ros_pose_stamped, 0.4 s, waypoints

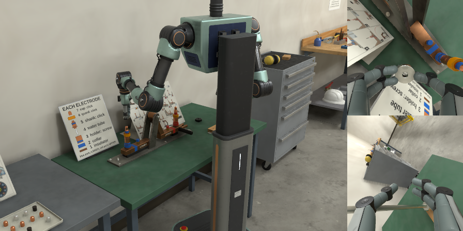R 297 -428 177, 24 -85 -47, -63 23 -74, 29, tips 0 -24 145, 12 23 146, -12 23 147. L 410 332 181, -1 0 -100, -86 51 0, 28, tips 0 24 129, 12 -21 131, -12 -20 131. Base. Camera -1345 1186 940, 78 -52 -36, -56 -83 -1
right_pose: {position: {x: 0.2970, y: -0.4281, z: 0.1765}, orientation: {x: 0.355, y: -0.780, z: 0.509, w: 0.077}}
right_gripper: {position: 0.0292}
right_thumb: {thumb_x: 0.0000, thumb_y: -0.0237, thumb_z: 0.1454}
right_index: {index_x: 0.0115, index_y: 0.0226, index_z: 0.1462}
right_middle: {middle_x: -0.0115, middle_y: 0.0225, middle_z: 0.1467}
left_pose: {position: {x: 0.4104, y: 0.3320, z: 0.1809}, orientation: {x: 0.493, y: -0.870, z: -0.001, w: 0.002}}
left_gripper: {position: 0.0283}
left_thumb: {thumb_x: 0.0000, thumb_y: 0.0245, thumb_z: 0.1295}
left_index: {index_x: 0.0115, index_y: -0.0214, index_z: 0.1308}
left_middle: {middle_x: -0.0115, middle_y: -0.0204, middle_z: 0.1306}
base: {forward: 0.0000, left: 0.0000, turn_left: 0.000}

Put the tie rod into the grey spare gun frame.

right_pose: {position: {x: 0.2947, y: -0.4289, z: 0.2061}, orientation: {x: 0.468, y: -0.647, z: 0.589, w: 0.125}}
right_thumb: {thumb_x: 0.0000, thumb_y: -0.0242, thumb_z: 0.1454}
right_index: {index_x: 0.0115, index_y: 0.0225, index_z: 0.1462}
right_middle: {middle_x: -0.0115, middle_y: 0.0225, middle_z: 0.1468}
left_pose: {position: {x: 0.4103, y: 0.3322, z: 0.1811}, orientation: {x: 0.493, y: -0.870, z: -0.001, w: 0.002}}
left_gripper: {position: 0.0134}
left_thumb: {thumb_x: 0.0000, thumb_y: 0.0085, thumb_z: 0.1213}
left_index: {index_x: 0.0115, index_y: -0.0075, index_z: 0.1237}
left_middle: {middle_x: -0.0115, middle_y: -0.0075, middle_z: 0.1245}
base: {forward: 0.0001, left: 0.0001, turn_left: 0.000}
